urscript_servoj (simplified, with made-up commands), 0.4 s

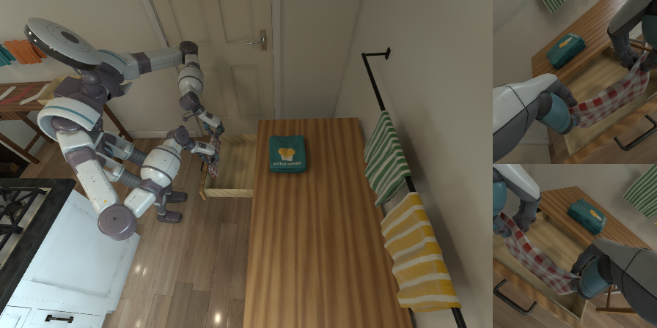R joints 90 52 -80 132 40 -82 72, 575 -113 863, -11 -1 -99, 99 12 -11, 2, tips 20 49 151, 30 71 154, 6 71 154. L joints 97 48 -89 131 40 -81 78, 576 81 863, -10 2 -100, -99 13 10, 1, tips 23 -50 151, 30 -71 154, 6 -72 153. Torso joints 436. Base. Camera 958 -869 1886, -14 58 -81, 99 7 -12
right: servoj([1.5646, 0.9148, -1.3941, 2.2979, 0.7054, -1.4288, 1.2639])
right: rq_move(251)
right: set_thumb([0.020, 0.049, 0.151])
right: set_index([0.030, 0.071, 0.154])
right: set_middle([0.006, 0.071, 0.154])
left: servoj([1.7014, 0.8444, -1.5532, 2.2840, 0.7030, -1.4161, 1.3644])
left: rq_move(253)
left: set_thumb([0.023, -0.050, 0.151])
left: set_index([0.030, -0.071, 0.154])
left: set_middle([0.006, -0.072, 0.153])
set_torso([0.436])
set_base([0.000, 0.000, 0.0000])

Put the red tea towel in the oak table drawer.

right: servoj([1.5191, 0.9086, -1.4186, 2.2645, 0.6723, -1.3920, 1.2620])
right: rq_move(255)
right: set_thumb([0.023, 0.060, 0.147])
right: set_index([0.029, 0.062, 0.150])
right: set_middle([0.006, 0.067, 0.152])
left: servoj([1.6622, 0.8340, -1.5800, 2.2466, 0.6807, -1.3848, 1.3613])
left: rq_move(255)
left: set_thumb([0.023, -0.061, 0.147])
left: set_index([0.030, -0.062, 0.150])
left: set_middle([0.006, -0.068, 0.152])
set_base([0.000, 0.000, 0.0002])
